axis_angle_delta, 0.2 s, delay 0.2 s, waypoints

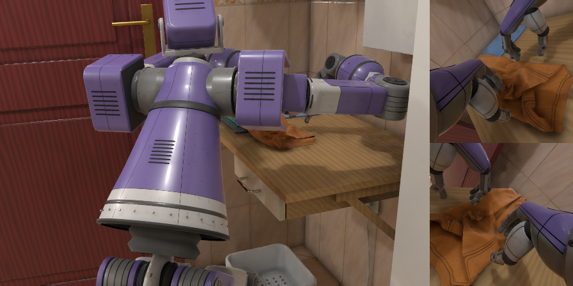R 528 -228 849, 6 12 -99, 47 87 13, 43, tips 15 18 124, 21 76 126, 4 76 125, -12 76 122. L 442 -134 852, 12 1 -99, -99 -7 -12, 43, tips 15 -18 124, 21 -76 125, 4 -76 125, -13 -76 121. Base. Camera -925 -355 1268, 91 27 -33, 27 -96 -5

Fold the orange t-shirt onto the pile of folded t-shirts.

right position: -3.3 -2.7 -1.4; rotation: -0.15 0.69 0.71 0.3; gripper: 4.3; thumb: 0.0 0.0 0.1; index: 0.0 0.1 0.0; middle: 0.0 0.0 0.0; ring: 0.0 0.0 0.0
left position: -3.4 -3.3 -1.6; rotation: 0.03 -0.88 -0.48 2.8; gripper: 4.3; thumb: 0.0 0.0 0.0; index: 0.0 0.0 0.0; middle: 0.0 0.0 0.0; ring: 0.0 0.0 0.0
base: 0.0 0.0 0.0
